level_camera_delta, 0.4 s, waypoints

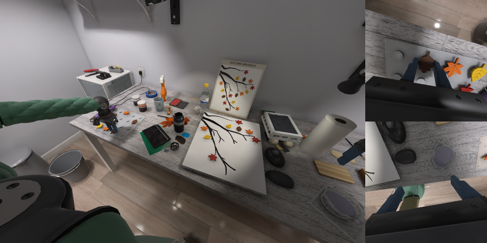R 561 357 201, 0 100 0, 93 0 -36, 110. L -469 609 614, 0 100 0, -92 0 39, 37. Base. Head 21 41. Camera 1398, 0 66 76, 100 0 0

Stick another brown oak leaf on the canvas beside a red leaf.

R500500500 L501495500500499500488
